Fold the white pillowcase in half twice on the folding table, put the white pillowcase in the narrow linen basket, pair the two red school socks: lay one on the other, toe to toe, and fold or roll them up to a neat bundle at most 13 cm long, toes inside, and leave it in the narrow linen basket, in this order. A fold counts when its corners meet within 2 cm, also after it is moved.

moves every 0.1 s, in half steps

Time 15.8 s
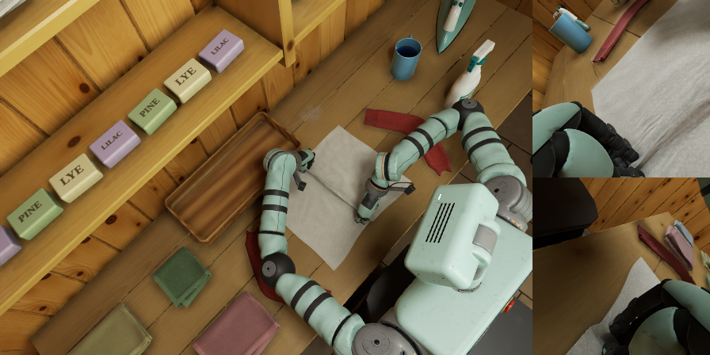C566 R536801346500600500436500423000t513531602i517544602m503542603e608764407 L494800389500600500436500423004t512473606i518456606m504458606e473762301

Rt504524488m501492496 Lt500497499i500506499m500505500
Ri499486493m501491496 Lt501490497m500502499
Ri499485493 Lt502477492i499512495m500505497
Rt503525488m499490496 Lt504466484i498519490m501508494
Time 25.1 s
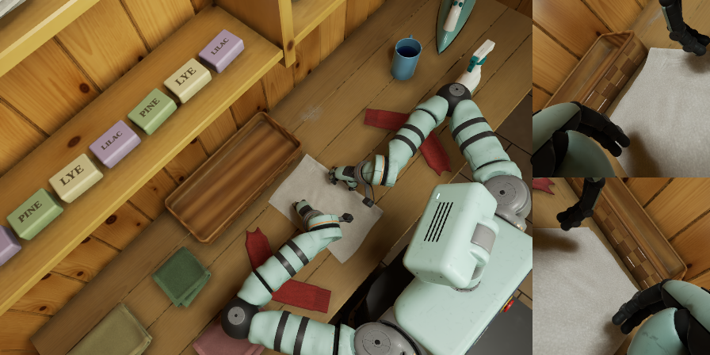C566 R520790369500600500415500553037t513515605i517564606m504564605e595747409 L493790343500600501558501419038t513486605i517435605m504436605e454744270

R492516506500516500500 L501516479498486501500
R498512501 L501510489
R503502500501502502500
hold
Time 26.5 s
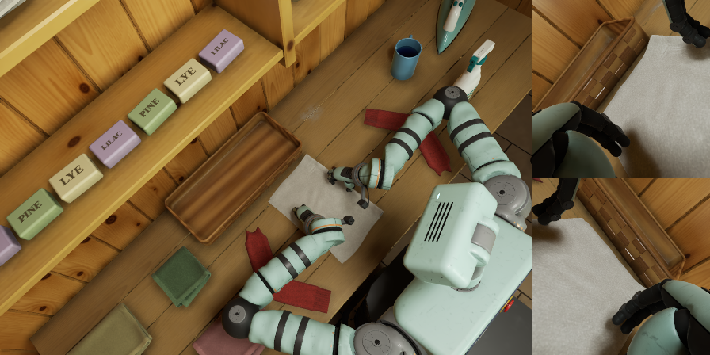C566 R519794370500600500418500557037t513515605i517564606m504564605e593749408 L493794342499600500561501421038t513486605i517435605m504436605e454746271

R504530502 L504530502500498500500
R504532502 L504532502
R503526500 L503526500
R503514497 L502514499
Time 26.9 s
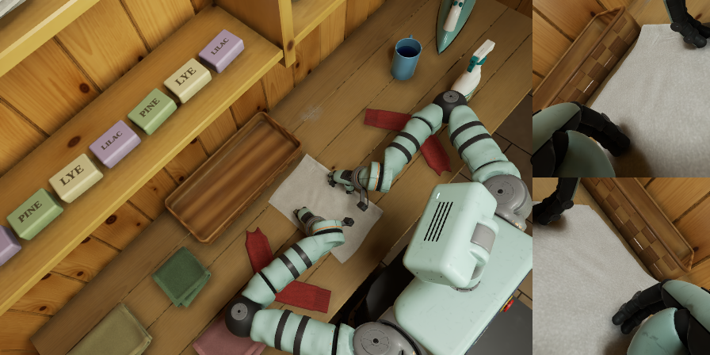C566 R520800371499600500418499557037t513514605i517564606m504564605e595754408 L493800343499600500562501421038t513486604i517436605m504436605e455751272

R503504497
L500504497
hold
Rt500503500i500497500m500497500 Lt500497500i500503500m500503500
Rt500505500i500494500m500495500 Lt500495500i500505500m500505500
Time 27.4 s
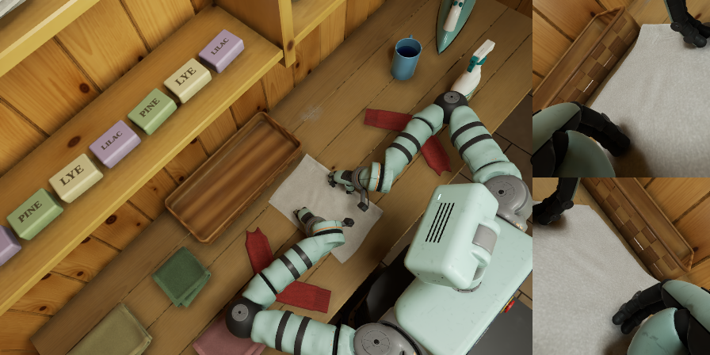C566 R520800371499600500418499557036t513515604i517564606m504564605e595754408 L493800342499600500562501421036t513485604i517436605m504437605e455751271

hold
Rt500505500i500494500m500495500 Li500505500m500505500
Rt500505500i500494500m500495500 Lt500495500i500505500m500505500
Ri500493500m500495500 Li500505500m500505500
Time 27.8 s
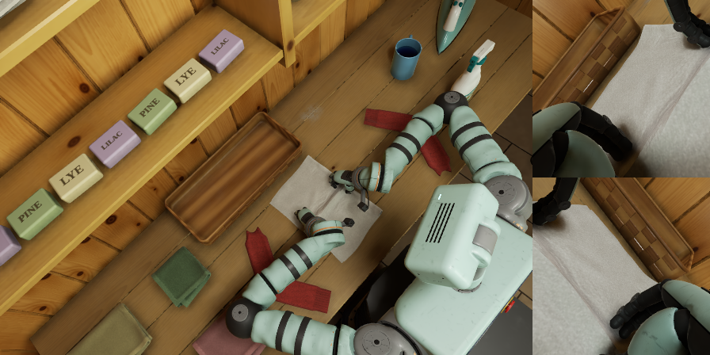C566 R520800371499600500418499557026t512519605i518558606m504558605e595754408 L493800342499600500562500421028t512483605i518442605m504442605e455751271

Rt500505500i500493500m500495500 Lt500495500i500506500m500505500
Rt500505500i500493499m500495500 Lt500495500i500506500m500505500
Rt500505500i500492499m500495500 Lt500495500i500506500m500505500
Rt500505500i500493499m500495500 Lt500494500i500506500m500505500
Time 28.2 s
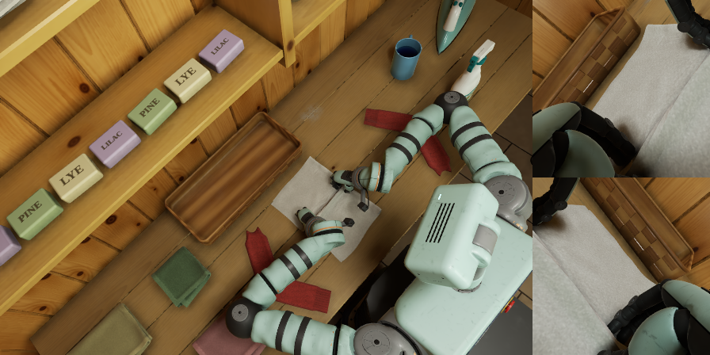C566 R520800370499600500418499557016t512523605i518551605m504552605e595754408 L493800342499600500562501421019t512480605i518448606m504448605e455751271

Rt500506500i500494500m500495500 Lt500494500i500507500m500505500
Rt500506500i500495500m500495500 Lt501494500i500507500m500505500
Rt500507500i500495500m500495500 Lt501493499i500507499m500505500
Rt501503499i500494499m500495499 Lt501493500i500508499m500505500
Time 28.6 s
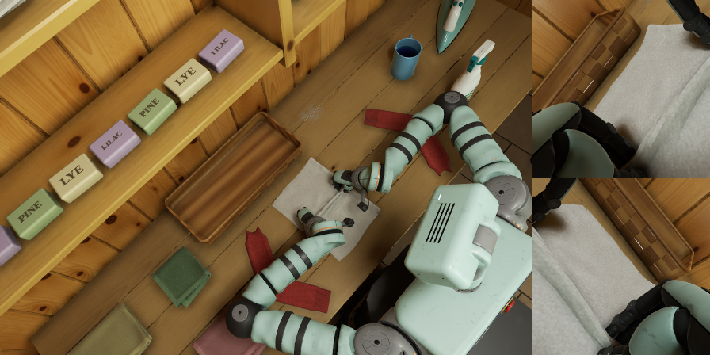C566 R520800370500600500418500557008t512526606i518546606m504547606e595754408 L493800342499600500562501421007t512474605i518455606m504454605e455751271

Ri500494499m500494500 Lt500494500i500507499m500505500
Ri500494499m500495500 Lt500494500i500506499m500505500
Ri499494499m500495500 Lt500499499i499505498m500505500
Ri499497499 Lt500495499i499503499m500502500
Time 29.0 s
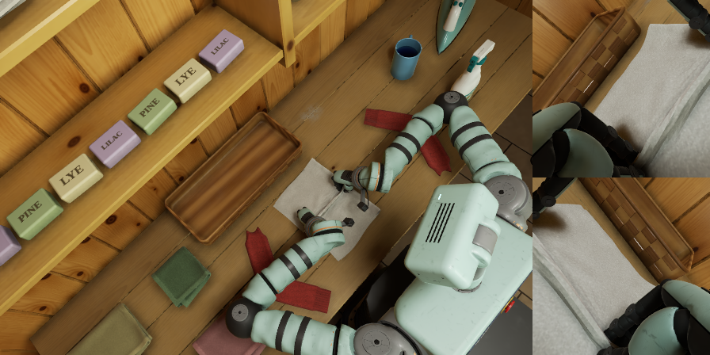C566 R520800371499600500418499557004t512524605i518541605m504541605e595754408 L493800343499600500562501421003t512474605i518458605m504458606e455751271

Rt501509498i499497499m500499499 Lt501490498i499506498m500501499
Rt501513497i499495498m500498498 Lt501486496i499508497m500502498
Rt501516496i499493497 Lt502484495i499510496m500503498
Ri499493497
Lt501484495m500504498
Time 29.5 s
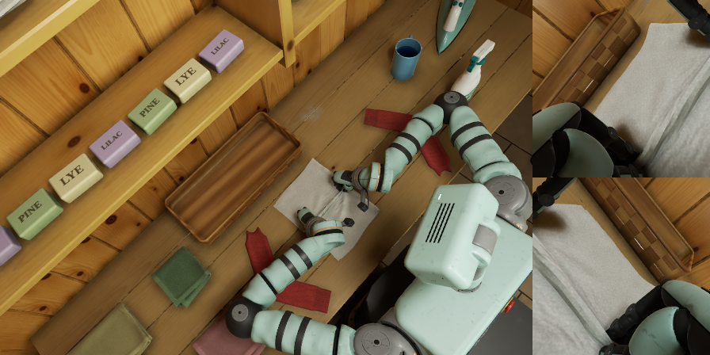C566 R520800370499600500418499557001t512528605i517541605m504542605e595754408 L493800342499600500562500421001t513472605i520460605m503458605e455751271

Rm500496498
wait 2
R503484497499498498500 L502486496499500498500
R506462495496498495500 L505462493497500497500
R509434492496500493500 L509434492495500497500
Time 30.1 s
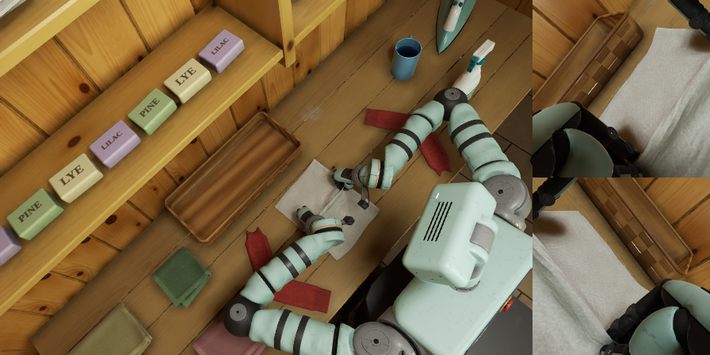C566 R520795370502600498417503556000t512529604i517541605m503542605e595751408 L494795342501600498562498421000t513472605i520460605m503458605e454748271

R516414487496500493500 L516414487493500495500
R520408481494500492500 L520408481492500494500
R525412477494500492500e502434499 L525412474492500494500
R528416474495500491500e502434496 L528416472492500494500
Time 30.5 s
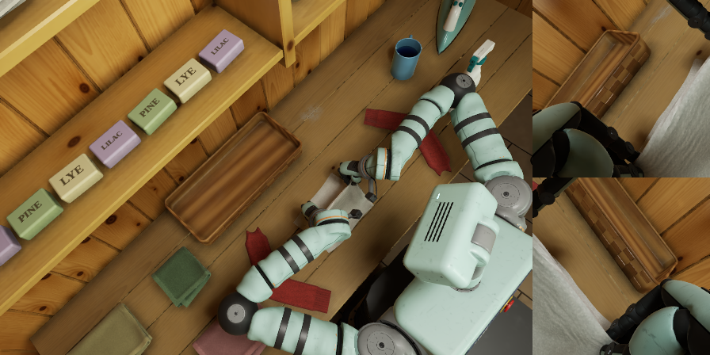C566 R525776366507600494418509556000t512529604i517541605m503542605e594735408 L499776337506600493562491422000t513471605i520460605m503458605e455732272

R530420473495500491500e505432493 L530420473491500495500
R525434477496500493500e504446492 L525434477492500496500
R519452482496500495500 L519452482495500497500
R511474491497500497500 L510476490
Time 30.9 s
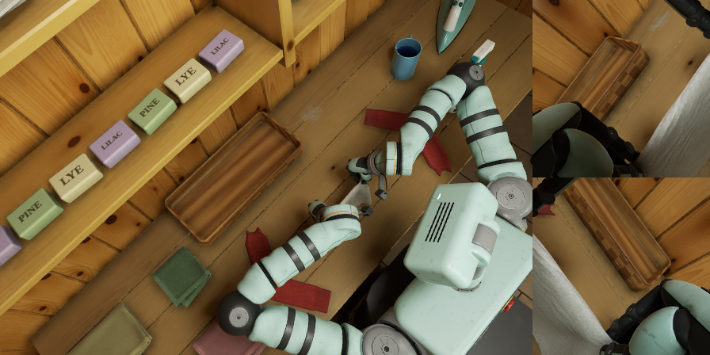C566 R530763361511599492418514556000t512529604i517541605m503542605e595723406 L504763333508599489561486422000t513471605i520460605m503458605e457718271

R505492496 L503492497499500498500
hold
hold
L500498497
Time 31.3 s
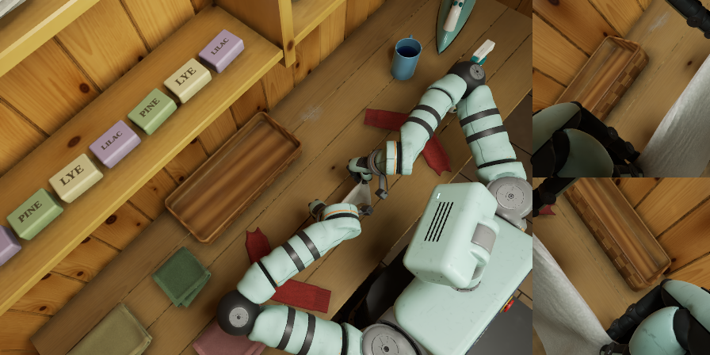C566 R530763361512599492418515556000t512529604i517541605m503542605e595722406 L504763333509599488561485422000t513471605i520460605m503458605e457718271

hold
hold
hold
hold
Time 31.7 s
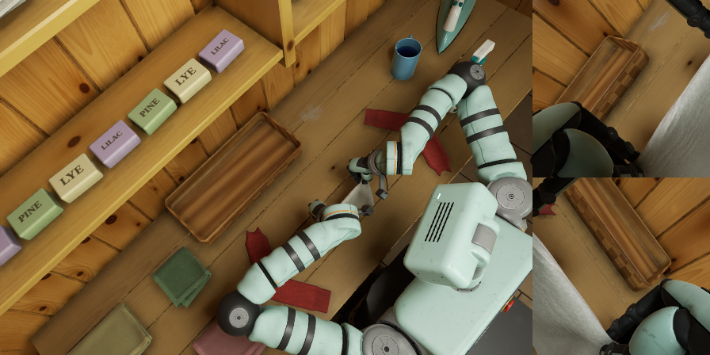C566 R530763361512599492418515556000t512529604i517541605m503542605e595722406 L504763333509599488561485422000t513471605i520460605m503458605e457718271

hold
R492506509501500502500 L491506508501500502500
R480516519504500505500 L481516518505500503500
R469528528505500506500 L469528528508500506500
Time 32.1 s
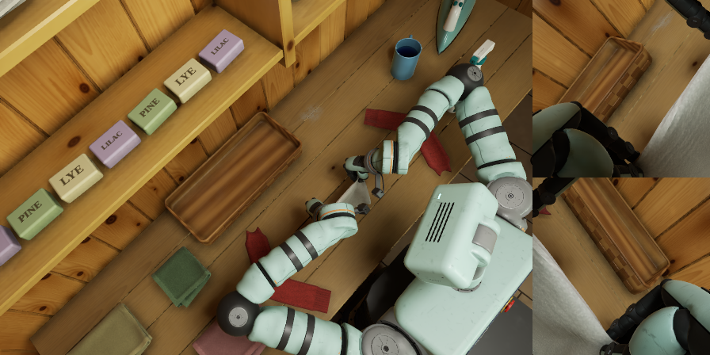C566 R527766364510599493418512556000t512529604i517541605m503542605e595724407 L501766336507599491562488422000t513471605i520460605m503458605e457720271

R461538537508500509500 L459538536509500508500e488560504
R458544540507500512500 L456544538509500508500e488570504
R459546538506500511500 L458546537509500508500
R463548538508500509500 L462548536511500507500
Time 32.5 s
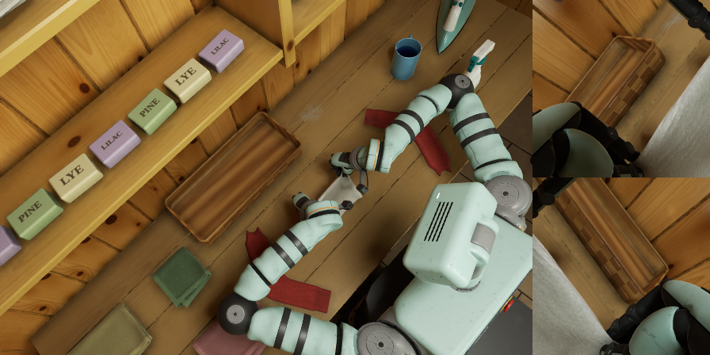C566 R517776373503600498418504556000t512529604i517541605m503542605e593736408 L491776345502600497562496422000t513471605i520460605m503458605e455733272

R464548535507500512500 L464550535512502508500
R464550535507500512500 L463550533510502510500
R464552535509500511500 L463552533510500510500
R465554533510500512500 L464554532513500510500
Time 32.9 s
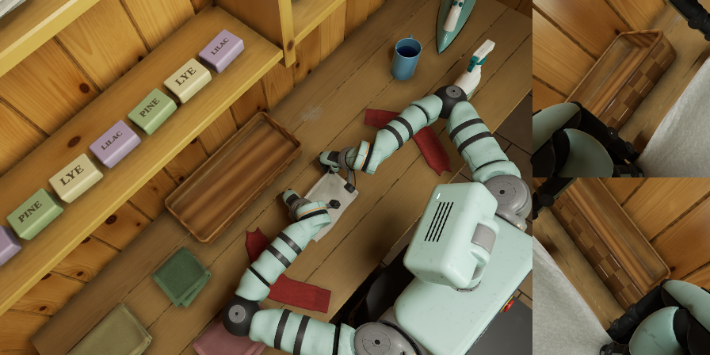C566 R509787381495600503418494556000t512529604i517541605m503542605e593748408 L482788353496600504562506422000t513471605i520460605m503458605e454745272

R468554531509500514500 L467554529513500510500
R475544523507500512500 L475546523512500508500
R483532517506500511500 L483532514508500506500
R494516508 L492516506505500503500
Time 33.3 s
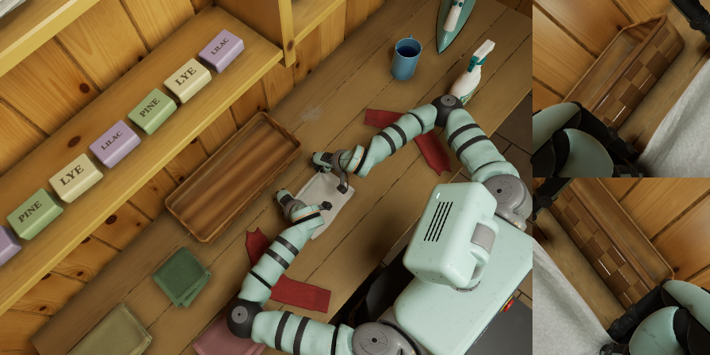C566 R503796386488599508418486556000t512529604i517541605m503542605e593757406 L477796358491599511561514422000t513471605i520460605m503458605e455754271

R500504503
hold
hold
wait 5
Rt502510497i500495498m500498499 Lt501487496i497506497m500502498
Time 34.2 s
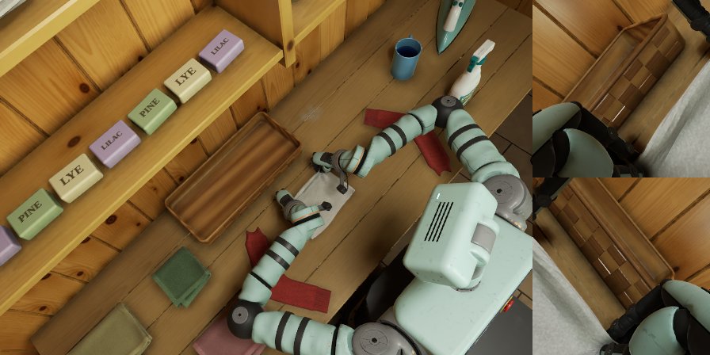C566 R503797386487599508418485556000t512529604i517542605m503542605e594758406 L477797358491599512561515422000t513471605i520460605m503458605e455755271

Rt501501499i500504500m500506500 Lt500496498i498497500m500494500
Rt501492500i500515501m500512500 Lt500507499i499486501m500488500
Rt500489500i500518501m500516500 Lt500511500i500483501m500485500
Rt500489500i500516499m500514500 Lt500513500i499482499m500486500
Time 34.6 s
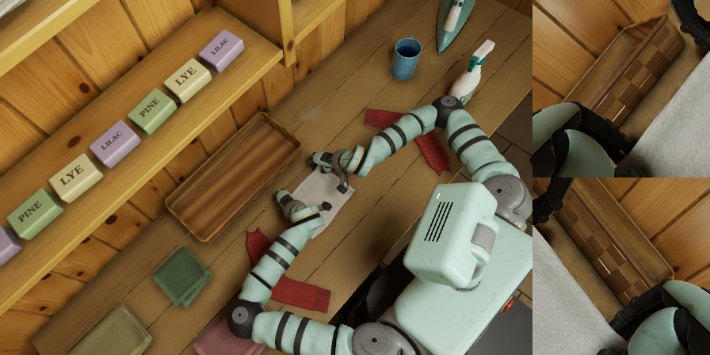C566 R503797386488599508418485556021t513522604i518556606m503555605e594758406 L477797358491599512561515422020t512477604i518446606m503445605e455755271

Rt500494500i500508499 Lt500507500i499490499m500492500
hold
hold
Li500501500
hold
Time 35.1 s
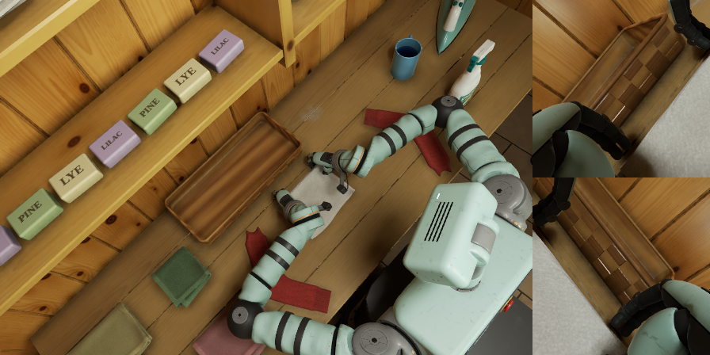C566 R503797386487599508418485556030t513518604i518561605m503561605e594758406 L477797358491599512561515422031t513482604i517439605m503439605e455755271

R502492499t500497500i500503500m500503500 L502492499499500498500t500503500i500498500m500497500
R503482497497500497500 L502484499496500498500
R503472497495500491500 L503472497493500495500
R503462497494500489500 L505462496491500492500
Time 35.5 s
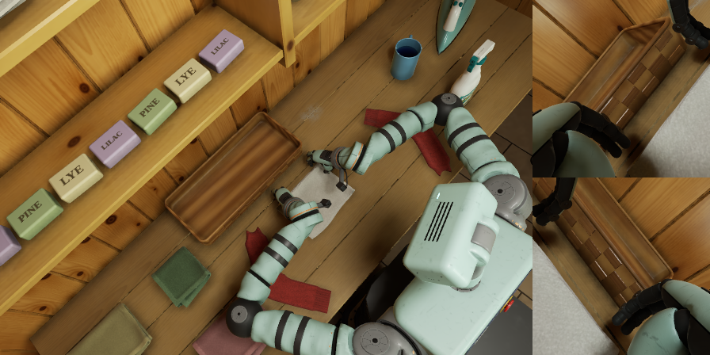C566 R504793386492600506418490556036t513515604i518564605m503564605e593756407 L477793358494599508562510422035t512485604i517437605m503437605e455753271

R503460497492500491500 L503462497489500493500i500499500
R503468497495500491500 L503468497492500494500
R502480496496500493500 L503478497495500494500
hold
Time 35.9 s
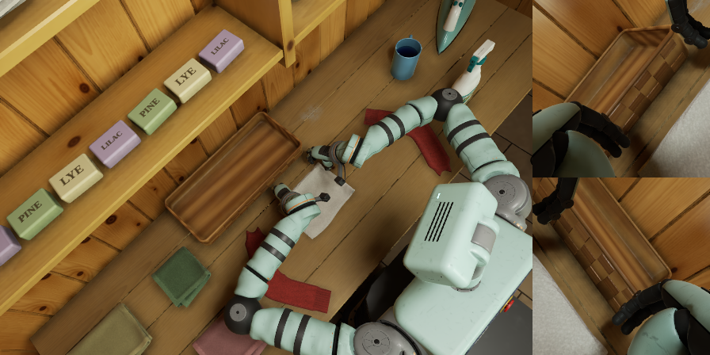C566 R504788386498600502417497556036t512515604i518564605m503564605e591750407 L478788357498600503562503421036t512485604i517436605m503436605e455747273

hold
R502496499
hold
R500502500 L498502501498500501500
R495514504497502497500 L494514505497500500500
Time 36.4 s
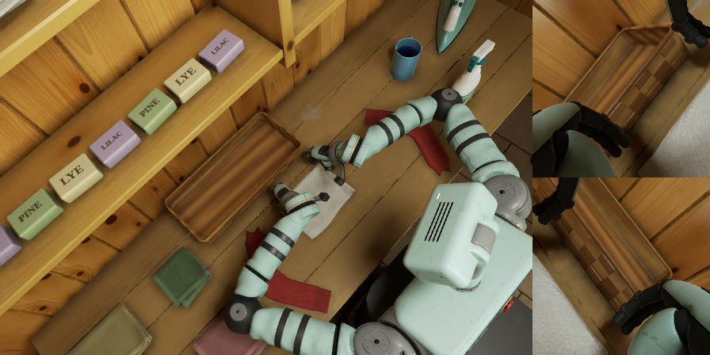C566 R504789386498600501418497556036t512515604i518564605m503564605e591750407 L477788358498600502562503421036t512485604i517436605m503436605e455747273

R490526510495502494500 L489526509495500497500
R486538514494500492500 L484538513492500494500
R484542513494500492500 L486540514492500494500
R491536508498500494500 L490534510496500495500
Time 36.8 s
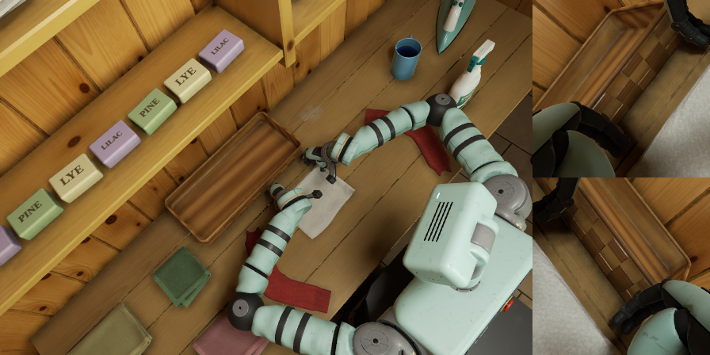C566 R501797389504600497418505557036t513515604i518564605m503564605e588754406 L474797361503600496562495421036t512485604i517436605m503436605e456752275

R497524503 L497526503497500497500
R500514500500500500500 L502516499
R502508499 L502508499
hold
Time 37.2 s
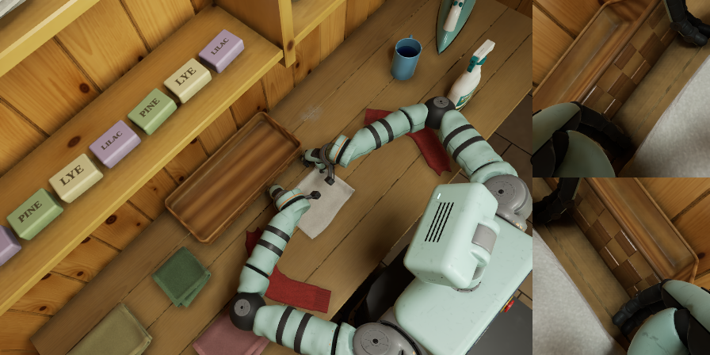C566 R500800389504600497418505557036t512515604i518564605m503564605e587756405 L474800361503600495562494421036t512485604i517436605m503436605e456754275

hold
hold
Rt500505500i500496500m500496500 Lt500495500i500504500m500505500
hold
Rt500505500m500496500
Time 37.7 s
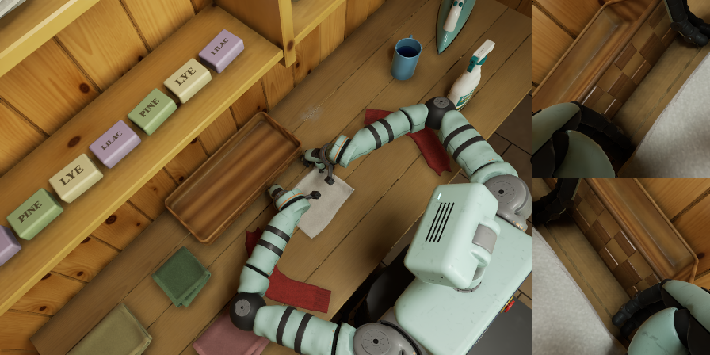C566 R500800389504600497418505557031t512518604i518563605m503561605e587757405 L474800361503600496562494422031t512483604i517438605m503441605e456754275

Rt500505500i500496500m500496500 Lt500496500i500504500m500505500
Ri500496500m500496500 Lt501496500i500504500m500505500
Rt500504500i500496500m500496500 Lt501496500i500504500m500505500
Rt500504500i500496500m500496500 Lt501495500i500504500m500505500
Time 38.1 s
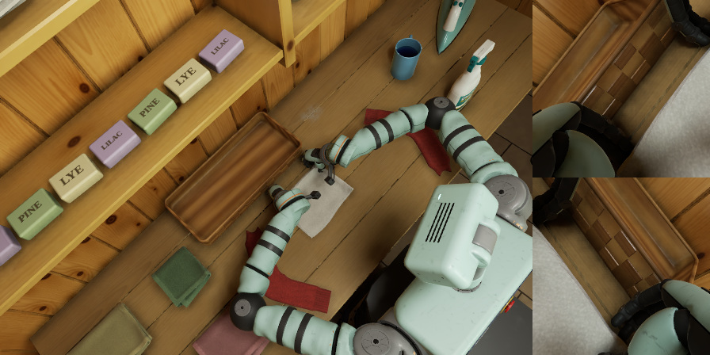C566 R500800389504600497418505557025t512521605i518561605m503556605e587757405 L474800361504600495562494422025t512481605i517441605m503446605e456754275

Rt500504500i500495500m500496500 Li500504500m500505500
Rt500505500m500496500 Lt500494500i500504500m500505500
Rt500505500i500495500m500496500 Li500504500m500505500
Rt500505500i500495500m500496500 Lt500499500i500504500m500505500
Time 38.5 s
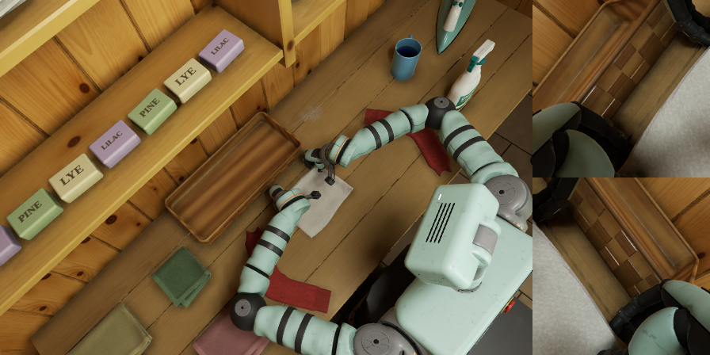C566 R501800389504600497418506557018t512523605i518556605m503551605e587757405 L474800361504600495562494422018t512479605i517446605m503452605e457754276

Rt501506499i500495500m500496500 Li500504500m500505500
Rt501503499i500495500m500496500 Li500505500m500505500
Rt500502499i500495500m500495500 Li500505500m500505500
Ri500495500m500495500 Li500505500m500506500
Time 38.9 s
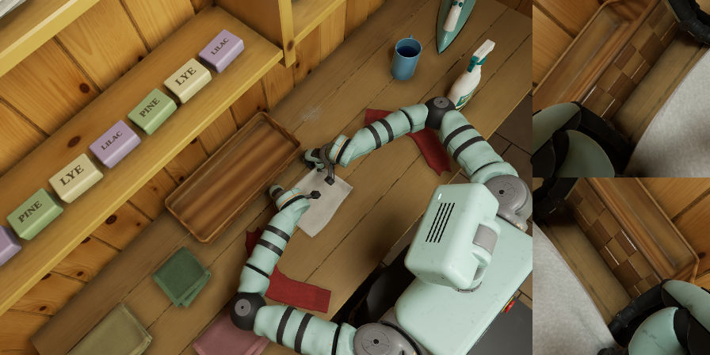C566 R500800389505600497418506557012t512524604i518551606m503547605e587757405 L474800361504600495562494422013t512480605i517452605m503457606e457754276

Rt500501500i500494500m500495500 Li500505500m500506500
Rt500501500i500494500m500495500 Li500505500
Ri500493500m500494500 Li500505500
Ri500493499m500494500 Li500506499
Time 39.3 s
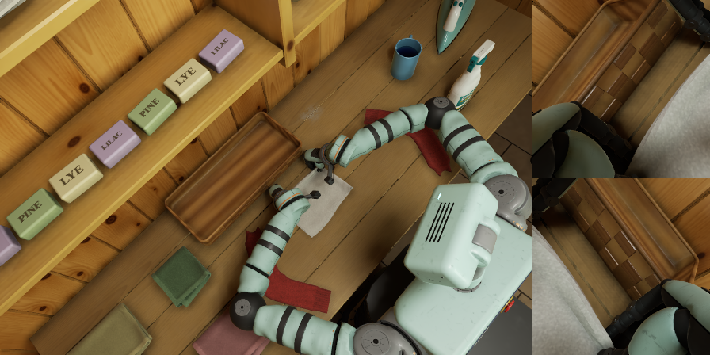C566 R500800389504600497418506557007t512524605i518545606m503542606e587757405 L474800361504600495562494422009t512481605i517456606m503462606e457754276

Ri500492498m500495499 Li500506498
Rt500505499i500496499m500498499 Lt501492499i500503499m501502499
Rt501509498i499495498m501497498 Lt501488498i500504499m501503498
Rt501514496i499493497m501496497 Lt502484496i499505498m501504497
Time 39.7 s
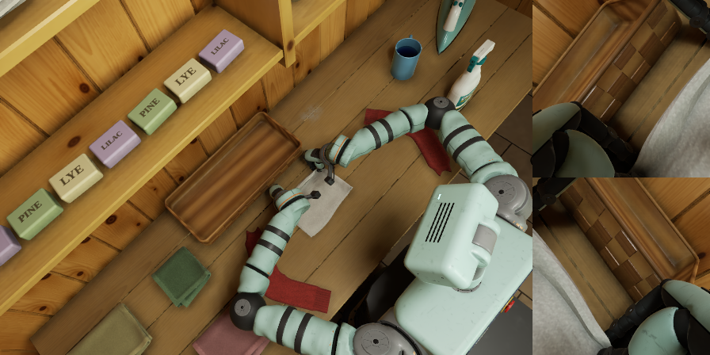C566 R500800389505600497418506557002t513525604i518541605m503539606e587757405 L474800361504600495562494422003t512477605i518460605m504463605e457754276

Rt501514496i499493497m501495497 Li499506497
Lt501486497i499505498
Rt501512497
hold
Li500505498
R502498499 L500498497501500502500
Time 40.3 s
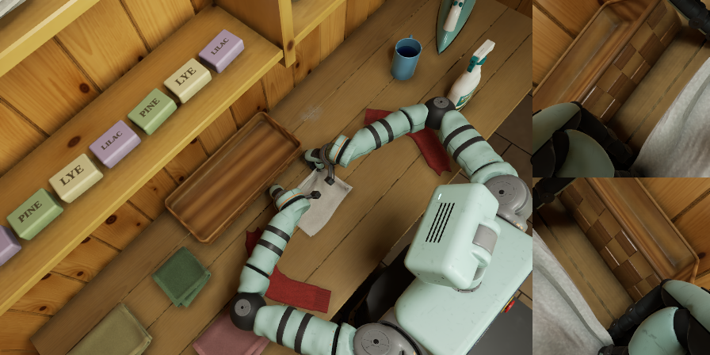C566 R500800389505600497418506557001t513527604i518541605m504539605e587757405 L474800361504600495562494422001t512476605i517462604m504463605e457754276

R502488499501500502500 L500490497503500503500
R503474497504500505500 L502476499505500503500
R506460498505500506500 L503460497505500503500t501487496
R505458496504500505500 L503456495504500505500
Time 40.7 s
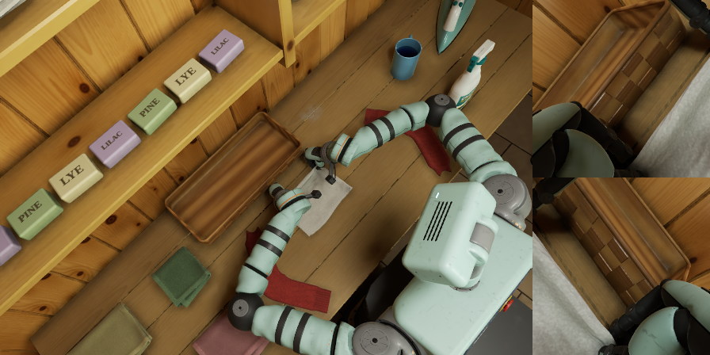C566 R501796389502600499418502557000t513527604i518541605m504539605e588754406 L474796361502600498562497421000t513475605i517462604m504462605e456752275

R503466497501500504500 L505466496504500505500
R502478499501500504500 L503480497
R502490499501500502500
L500496500
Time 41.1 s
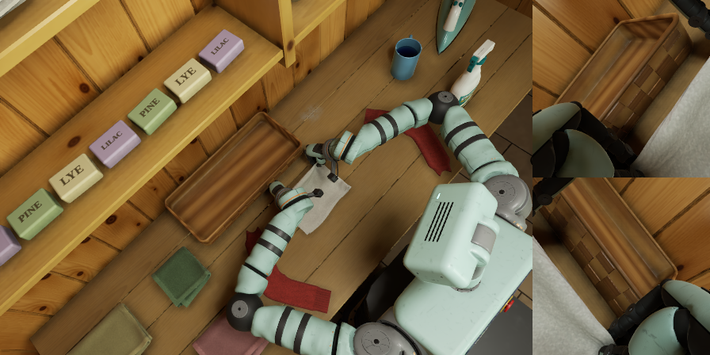C566 R501791389499600500418500557000t513527604i518541605m504539605e589752406 L474791361500600500562500421000t513475605i517462604m504462605e456749275

hold
R502498499
hold
R502486499501500502500 L502486496503500500500
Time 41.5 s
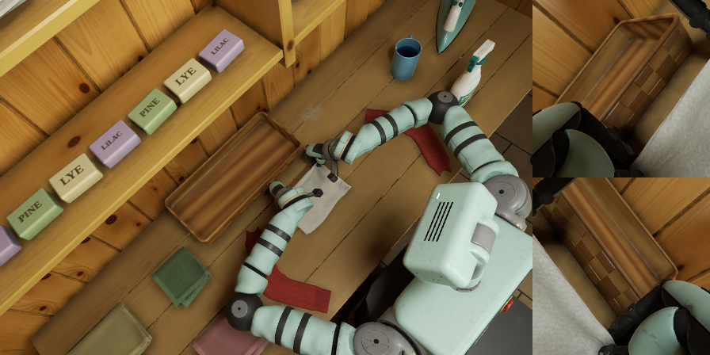C566 R501791389500600500418500557000t513527604i518541605m504539605e589752406 L474791361500600500562500421000t513475605i517462604m504462605e456749275

R503466497503500503500 L502466496505500503500
R500442497505500506500 L500442497508500506500
R499420498508500509500 L499420498509500508500
R491410502509502514500 L491410502510502510500
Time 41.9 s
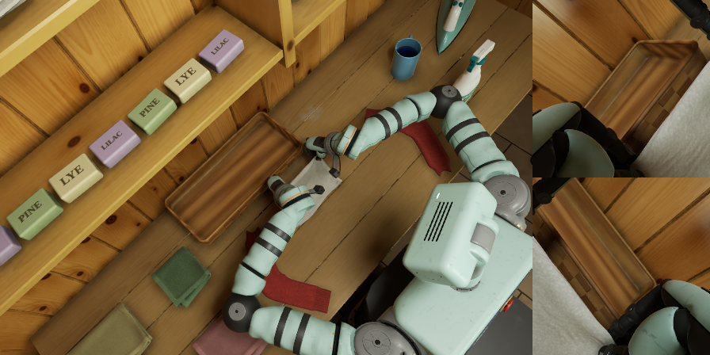C566 R500777389493600505418492557000t513527604i518541605m504539605e589746407 L473777361495600506561508421000t513475605i517462604m504462605e455743274

R482414507509502514500 L479412506513502510500
R470424511510500512500 L467424514513502510500
R460434517510500512500 L458434519513500510500
R454452522507502512500 L452452524512500508500
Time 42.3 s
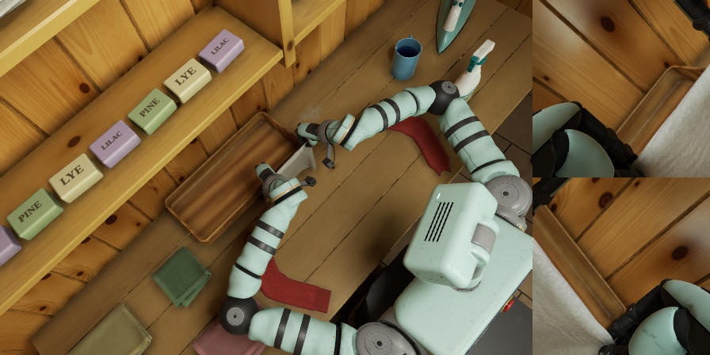C566 R492761393484598511420481557000t513527604i518541605m504539605e585739406 L465761365488598516560520422000t513475605i517462604m504462605e454737272

R449474526506502511500 L447474527508502506500
R448494535506502508500 L447494533507502505500
R449508539505500506500 L449508539507500505500
R453520541504500505500 L453520541
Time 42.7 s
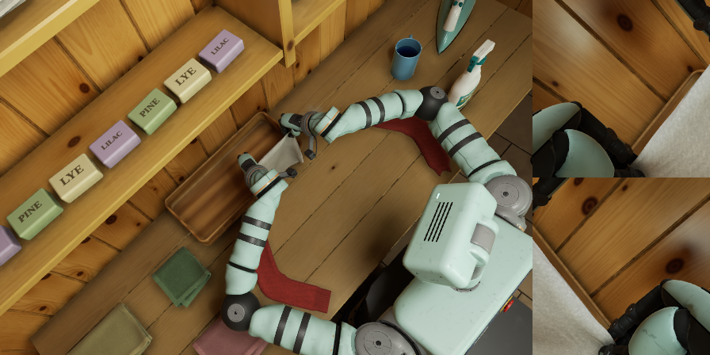C566 R480761401480597515421475557000t513527604i518541605m504539605e578741403 L453761373485597520558525423000t513475604i518461604m504462605e455740274

R459528541 L459528541503500503500
R462536539503500503500 L462534539
R465542536 L465540536
R468546534 L467544532
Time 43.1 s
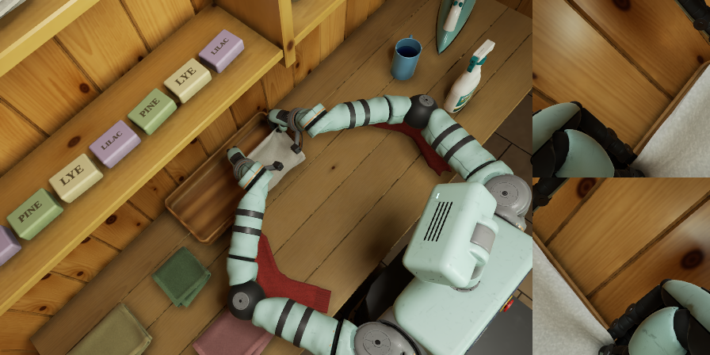C566 R471769410479596516422474557000t513527604i518541605m504539605e573745400 L444769382484597521558526423000t513475604i518461604m504462605e457745280

R470546530 L470546530
R475548526500500500500 L475548526
R478550523 L479548522
R482548520500500500500 L482546520500500500500
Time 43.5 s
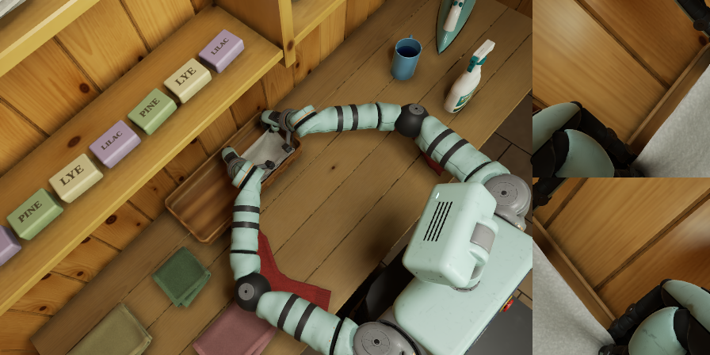C566 R465781416479597515422474557000t513527604i518541605m504539605e568750397 L437780388484597521558526423000t513475604i518461604m504462605e460750285

R486542514 L484542515
R487538513500500500500 L487538513500500500500
R489536512 L490536510
R491530508500500500500 L492530509500500500500
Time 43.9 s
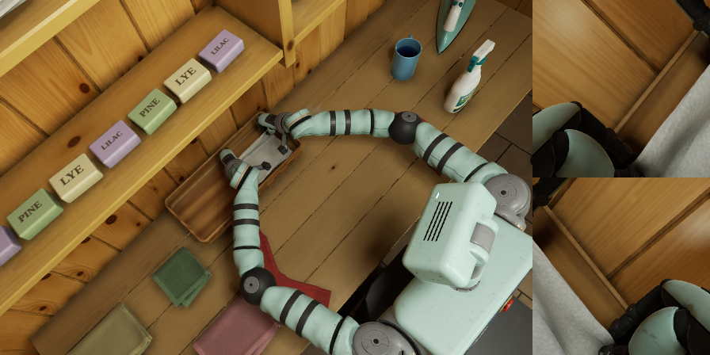C566 R461790419480597515422475557000t513527604i518541605m504539605e564754393 L434790391485597520558525423000t513475604i518461604m504462605e463754289

R495522507 L495522507
R498512504 L497512503
R502504499
L503498497
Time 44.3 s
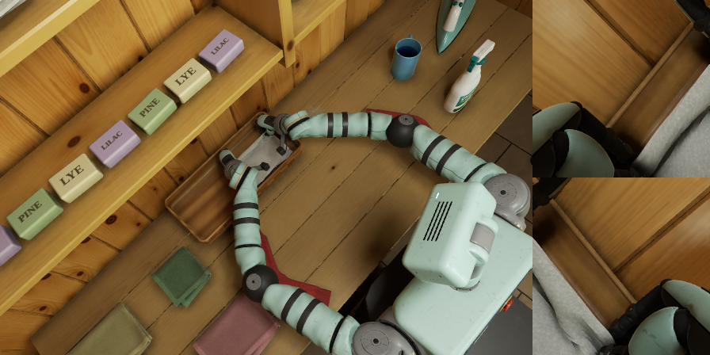C566 R461793420480597515422475557000t513527604i518541605m504539605e562755391 L433792392485597520558525423000t513475604i518461604m504462605e464756291

R503496497
hold
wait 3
R505496496
hold
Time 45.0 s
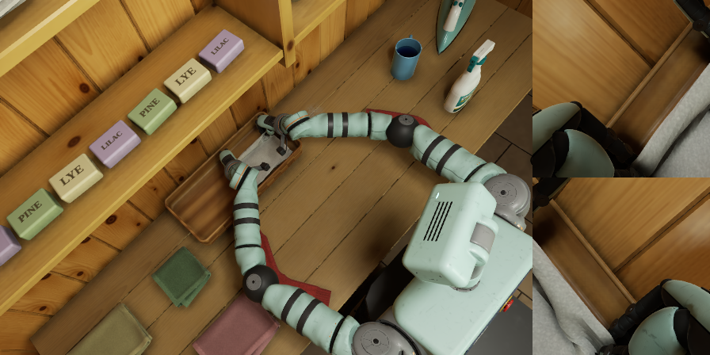C566 R461793420480597515422475557000t513527604i518541605m504539605e562756392 L433793392485597520558525423000t513475604i518461604m504462605e464756291

hold
L503496497
R503496497
hold
Rt501507498i500499499m499501499 Lt501492498i500500499m499498500
Rt500499500i500510501m499512501 Lt500499500i501487503m499488501
Rt500493500i500516500m500517500 Lt500505500i500482501m499479502
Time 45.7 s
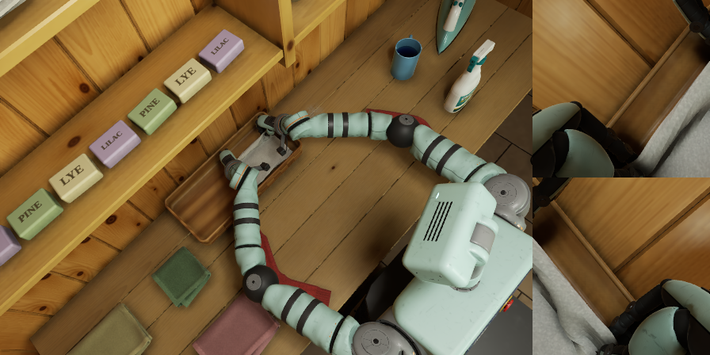C566 R461793420480597515422475557005t513528604i518545605m503546606e562756392 L433793392485597520558525423004t513474604i518457606m503456606e464756291

Rt500491500i500518500 Lt500507500i500481501m500483500
Ri500511500m500510500 Lt500506500i500486499m500489499
Rt500497500i500504500m500505500 Li500494499
hold
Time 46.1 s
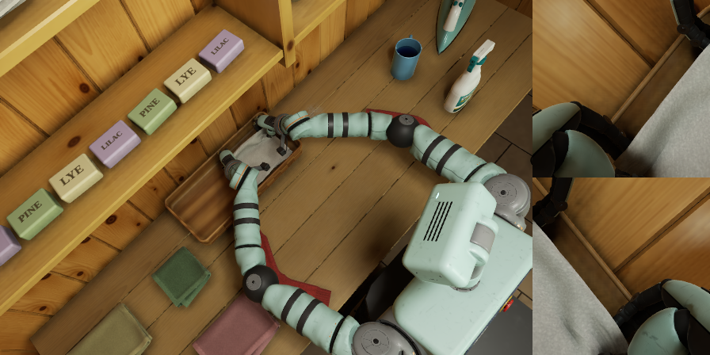C566 R461793420480597515422475557026t513520604i518559605m503559606e562756392 L433793392485597520558525423026t513480604i518442605m503441605e464756291

hold
hold
R503492497t500497500i500503500m500503499 L503492497t500502500i500497500m500498500
R505474496t500495500i500505500m500505499 L505474496t500505500i500495500m500495500e498484504
R509454492499500498500m500504500 L508452494i500495500
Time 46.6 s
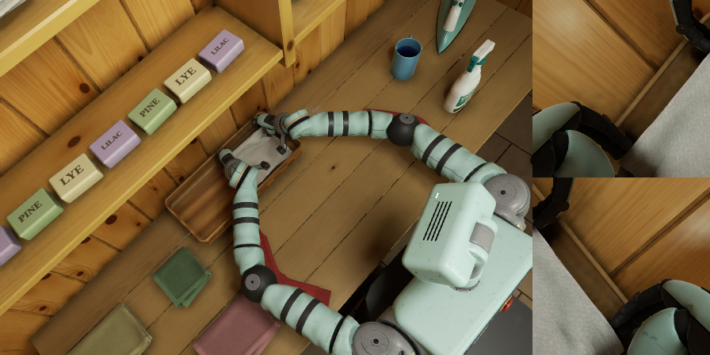C566 R461789420480597515421475557033t513517604i518562605m503562605e563755392 L434789392485597520558525423032t513483604i518438605m503438605e464754291

R522432482497500497500e509466514 L520432481496500498500
R533422468495500494500e516460520 L533422468492500494500
R549430452491500489500 L549430452490500490500
R558448445489500486500 L557448443487500490500
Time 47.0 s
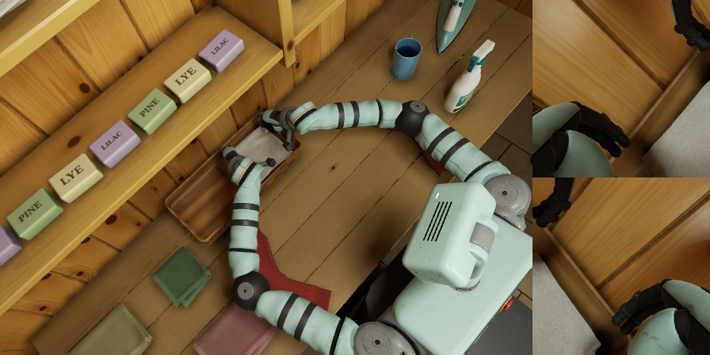C566 R469775412485598510420482558036t513515604i518564605m503563605e568747397 L442775384489598515559518422036t513485604i518436605m503436605e460747286

R550460451491500486500 L550462451487500490500
R538474464494500489500 L538474464488500492500
R520486481495500494500 L520484481
R508494494
